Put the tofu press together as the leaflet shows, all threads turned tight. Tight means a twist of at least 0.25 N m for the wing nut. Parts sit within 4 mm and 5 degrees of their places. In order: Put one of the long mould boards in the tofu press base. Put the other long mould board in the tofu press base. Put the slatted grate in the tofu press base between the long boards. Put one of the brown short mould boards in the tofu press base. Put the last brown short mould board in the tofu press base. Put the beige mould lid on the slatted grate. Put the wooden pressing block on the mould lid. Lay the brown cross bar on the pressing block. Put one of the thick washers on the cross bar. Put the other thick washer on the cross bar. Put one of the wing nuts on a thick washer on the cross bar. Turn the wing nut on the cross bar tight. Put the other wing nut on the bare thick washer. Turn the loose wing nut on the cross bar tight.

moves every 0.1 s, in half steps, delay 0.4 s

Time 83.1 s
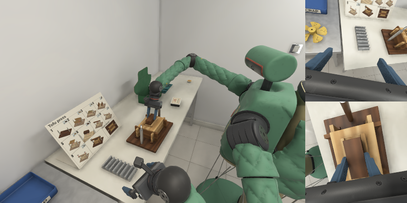C530 R499656462486595471410500544039e586584574 L488631338448566554567492574110e592679253

hold
hold
hold
hold
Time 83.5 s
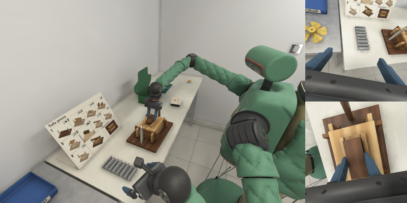C530 R499657462486595471410500544039e586585574 L488631338448566554567492574110e592679253

hold
R502466500
R503438505
R508432515
R514444530
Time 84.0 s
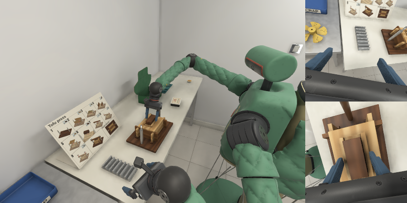C530 R499657462486595471410500544062e586585574 L488631338448566554567492574110e592679253

R517456549
R522466568498500500494e547496534
R526476583
R530484594
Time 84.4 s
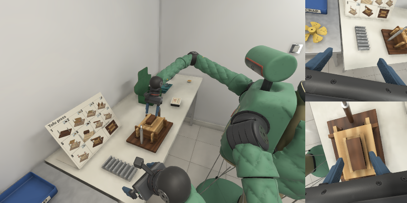C530 R500646464486595471410500544062e589581575 L488631338448566554567492574110e592679253

R531492600
R527496603e572520545
R525500605500498502500e569520539
R524502607e571522537
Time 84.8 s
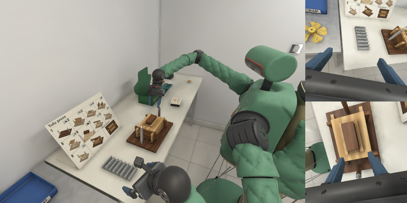C530 R505640480486594470410500544056e601579583 L488631338448566554567492574110e592679253

R526506609498500500500e568524533
R524508609
R520508606
R518510606
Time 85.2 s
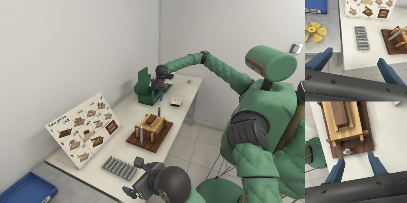C530 R510640502485594470410500543056e617583593 L488631338448566554567492574110e592679253

R516512606500500500500e550522518
R514512605e546520515
R514512605500498502500e541520512
R512514605e533518509
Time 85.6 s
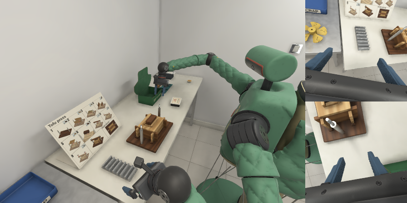C530 R515642526485594469410500543056e634589601 L488631338448566554567492574110e592679253

R510516607500500500500
R508516608
R506514608500500500500
R506514608500500502500
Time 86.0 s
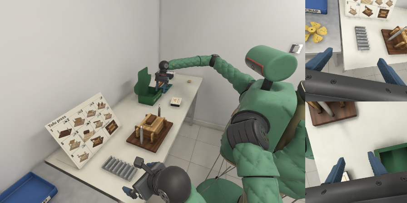C530 R518645549485594468409500542056e645593604 L488631338448566554567492574110e592679253

R506516608e506516503
R502514606e500508500
R500514605500500500500e488512500
R498516607498500500500e482516499
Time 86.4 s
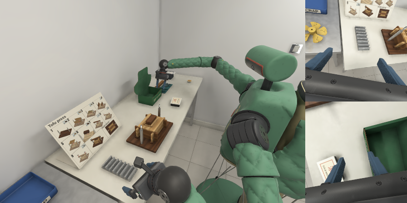C530 R519649573485593468409500542056e652598606 L488631338448566554567492574110e592679253

R496516607e480512497
R496518607e472514496
R494514608
R492514604500498502500
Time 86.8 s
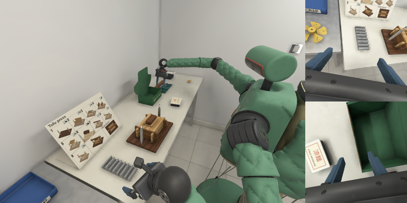C530 R519653596485593467409500542056e654601606 L488631338448566554567492574110e592679253

R490516606
R488514605
R486514605
R485514601
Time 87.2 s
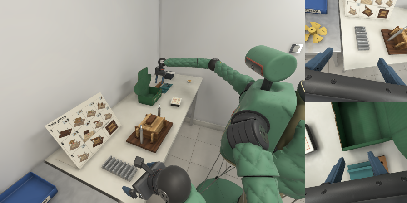C530 R518657620485593466409501542056e649603606 L488631338448566554567492574110e592679253

R485510583
R488508563
R495502534
R498498510
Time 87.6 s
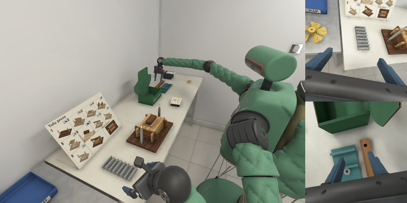C530 R515661643485592465409501541056e637607604 L488631338448566554567493574110e592679253

R502496500
hold
hold
hold
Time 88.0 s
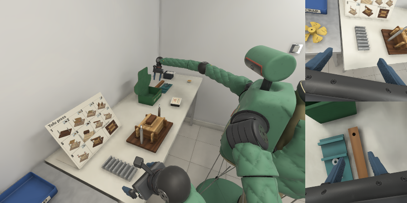C530 R513663655484592465409500541056e624609600 L488631338448566554567492574110e592679254

hold
R500500500
hold
R502498498
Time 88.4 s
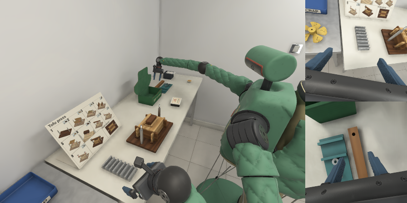C530 R512663655484593465409500541056e624609599 L488631338448566554567492574110e592679253

hold
hold
R510526516
R518558531
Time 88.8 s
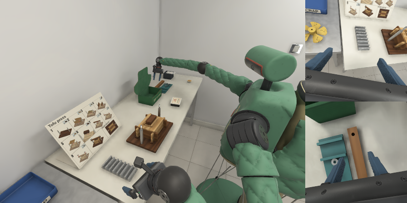C530 R512663655484593465409500541056e623609599 L488631338448566554567492574110e592679253

R522580542498500502500
R520578543
R517556533500498500500
R513532520
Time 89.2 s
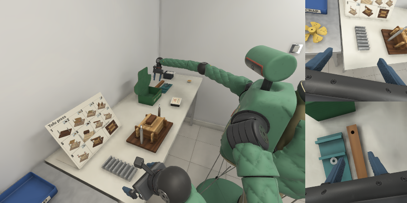C530 R513667657484593466409500541056e623610599 L488631338448566554567492574110e592679254

R514520516
R512518512
hold
R504504499
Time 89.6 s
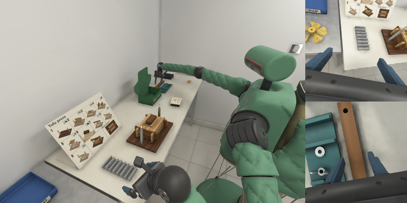C530 R516682666484592464409500541056e615619596 L488631338448566554567493574110e592679253

hold
hold
R505496497500500500460
R505496497500500500460
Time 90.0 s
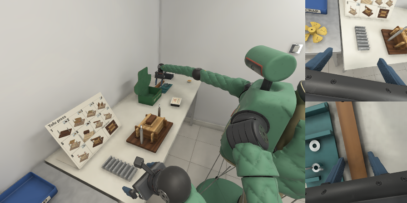C530 R518685668484592464409500541056e610622593 L488631338448566554567492574110e592679254

R505496497500500500460
hold
hold
R505498497500500500460
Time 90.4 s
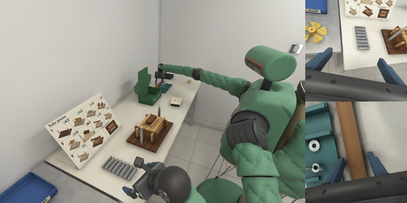C530 R518685668485592464409500540056e610622593 L488631338448566554567492574110e592679253

R505498497500500500490
R505498495502500500490
R507492495502502500490
R513466494
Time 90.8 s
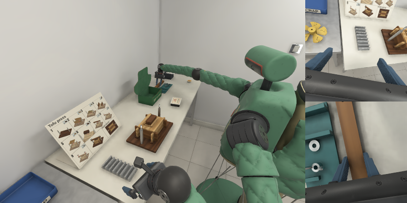C530 R518685668485592464409500540035e609622593 L488631338448566554567492574110e592679253

R522436489500500502500
R542416478e580452534 Le494494497
R558410466
R567412458
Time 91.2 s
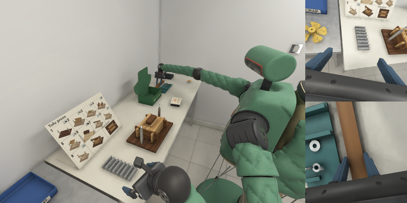C530 R518685668485592465409500541035e611621594 L488631338448566554567492574110e592679253

R564420449
R556426436
R544432426
R529440413
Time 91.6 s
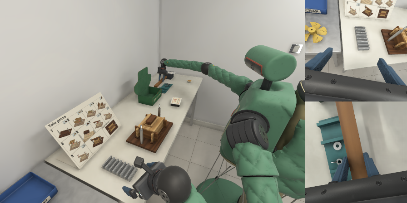C530 R527668663484593466409499541035e632611602 L488631338448566554567492574110e592679254

R517448403e548480503
R504454395e532480501
R496460394
R488468391498500500500
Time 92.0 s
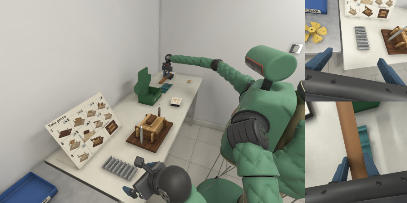C530 R538653648484593466409499541035e656604607 L488631338448566554567493574110e592679253

R484470394
R480472392498502500500e492488499
R478474389e488486498
R478478391e478490499
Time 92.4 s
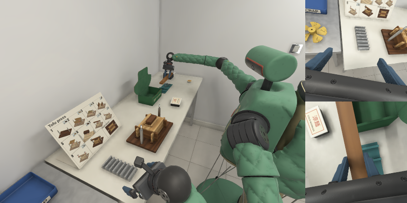C530 R538645626484593466409499541035e667601607 L488631338448566554567492574110e592679253

R478480393e472490498
R474480391e466488497
R475482395e464490497
R474484391e458490496
